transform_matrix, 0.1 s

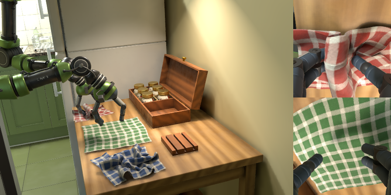R 433 -178 78, 8 -1 -100, -99 14 -8, 63, tips 0 -41 145, 12 39 147, -12 39 147. L 334 109 17, -1 0 -100, 99 12 -1, 29, tips 0 24 145, 12 -22 146, -12 -22 146. Base. Camera 423 -1239 522, 14 93 -33, 98 -17 -7
right matrix: -0.143 -0.986 0.082 0.433 -0.990 0.142 -0.011 -0.178 -0.001 -0.083 -0.997 0.078; gripper: 0.063; thumb: 0.000 -0.041 0.145; index: 0.012 0.039 0.147; middle: -0.012 0.039 0.147
left matrix: -0.121 0.993 -0.008 0.334 0.993 0.121 0.002 0.109 0.002 -0.007 -1.000 0.017; gripper: 0.029; thumb: 0.000 0.024 0.145; index: 0.012 -0.022 0.146; middle: -0.012 -0.022 0.146
base: 0.000 0.000 0.000

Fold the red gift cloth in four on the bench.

right matrix: -0.143 -0.986 0.082 0.434 -0.990 0.142 -0.011 -0.178 -0.001 -0.083 -0.997 0.078; thumb: 0.000 -0.040 0.145
left matrix: -0.121 0.993 -0.008 0.327 0.993 0.121 0.001 0.108 0.002 -0.008 -1.000 0.015; gripper: 0.030; index: 0.012 -0.022 0.147
